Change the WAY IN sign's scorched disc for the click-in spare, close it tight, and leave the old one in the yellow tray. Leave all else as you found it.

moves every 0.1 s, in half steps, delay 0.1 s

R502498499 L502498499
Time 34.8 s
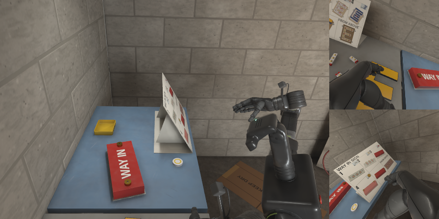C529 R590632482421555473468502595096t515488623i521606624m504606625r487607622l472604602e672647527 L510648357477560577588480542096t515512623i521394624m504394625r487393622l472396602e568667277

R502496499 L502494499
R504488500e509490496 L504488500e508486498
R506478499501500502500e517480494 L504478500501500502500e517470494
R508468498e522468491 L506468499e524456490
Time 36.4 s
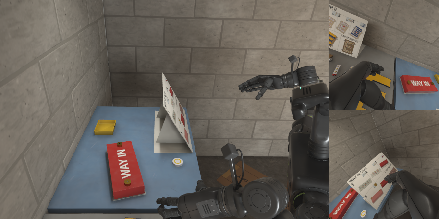C529 R592603481420554473468501595096t515488623i521606624m504606625r487607622l472604602e686616520 L511619356476559577589481542096t515512623i521394624m504394625r487393622l472396602e572638275

R498452501e519438489 L499450503e496452502
R498454501e519440489 L498456501e498454501
R498456501e517444490 L498458501e496460502
R499458503e515446490 L498458501e495462503
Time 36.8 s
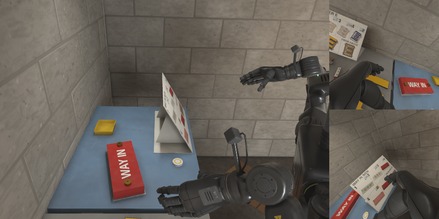C529 R592594481420554473468501595096t515488623i521606624m504606625r487607622l472604602e690604518 L511610356476559577589481542096t515512623i521394624m504394625r487393622l472396602e571629275

R497454504e515442490 L496454502e494458505
R497454504e514440491 L496454502e501452502
R496452502e514438491 L497450504500500500500e501450502
R496454502499500498500e513438489 L497454504e499452503
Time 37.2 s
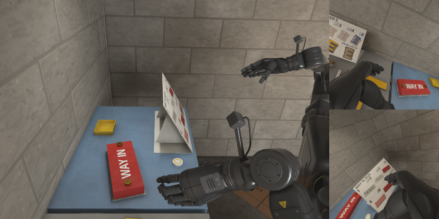C529 R592585481420554473468500595096t515488623i521606624m504606625r487607622l472604602e693593516 L511601356476559577589481542096t515512623i521394624m504394625r487393622l472396602e570621275

R496452502e513440489 L497452504499500498500e494456505
R497456504e511444490 L496456502e497458504
R497454504e512444492 L496454502e495458504
R497452504e511440490 L496454502e499456503
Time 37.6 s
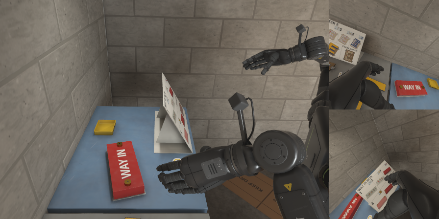C529 R592576481421554473468501595096t515488623i521606624m504606625r487607622l472604602e696582514 L511592356477559577589480542096t515512623i521394624m504394625r487393622l472396602e570612276

R497450504e511438490 L496452502e499454503
R496452502e509440491 L496452502e499454503
R495452503e507440492 L497452504e497454504
R495452503e507440492 L497452504e497452504
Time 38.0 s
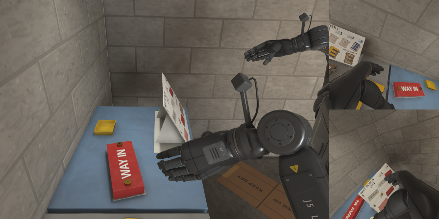C529 R592566481421554473468501595096t515488623i521606624m504606625r487607622l472604602e698570512 L511583356477559577589480542096t515512623i521394624m504394625r487393622l472396602e569603277

R495450504499500498500e507440492 L495450504e495452504
R497450504e507442492 L495450503e495454504
R496454502e507446492 L496456502e499456503
R496464502e506454495 L496464502499500498500e504460498
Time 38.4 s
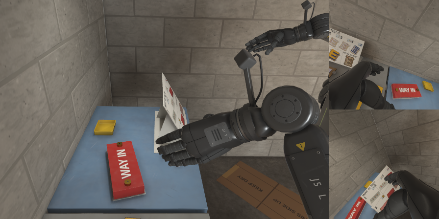C529 R591556482421555472468502595096t515488623i521606624m504606625r487607622l472604602e699558511 L510573357477559577589480542096t515512623i521394624m504394625r487393622l472396602e569594277

R497472504e504460500 L498472501e508460494
R499480503e504470498 L498478501e505470497
R499488503 L499488503e502486499
hold
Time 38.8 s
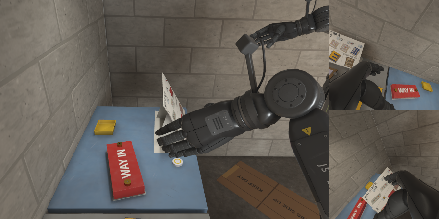C529 R591552482421555473468502595096t515488623i521606624m504606625r487607622l472604602e701550510 L510568357477560577588480542096t515512623i521394624m504394625r487393622l472396602e570586277

R498496501
hold
L498498501
hold
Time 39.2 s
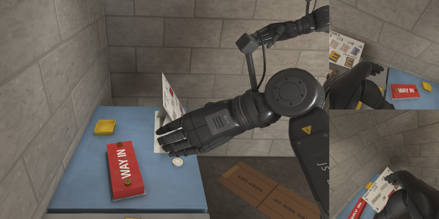C529 R591551482421555472468502595096t515488623i521606624m504606625r487607622l472604602e701549510 L510568357477560577588480542096t515512623i521394624m504394625r487393622l472396602e570586277

hold
B502497504
B506491511
B511484518
B516477525
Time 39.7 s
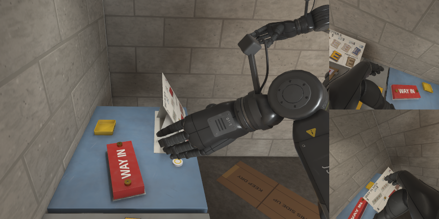C529 R589551482421555471466501594096t515488623i521606624m504606625r487607622l472604602e699549513 L511568355476560577588480544096t515512623i521394624m504394625r487393622l472396602e571586278

B521471533
B525466540
R497500503 B529461547
B532457551
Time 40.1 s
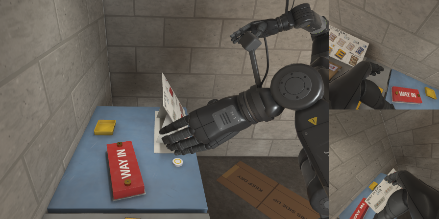C529 R576551493425555463457502590096t515488623i521606624m504606625r487607622l472604602e684550532 L512568359468560573583480553096t515512623i521394624m504394625r487393622l472396602e578587286

B535452557
B538449560
B540446564
B542445566
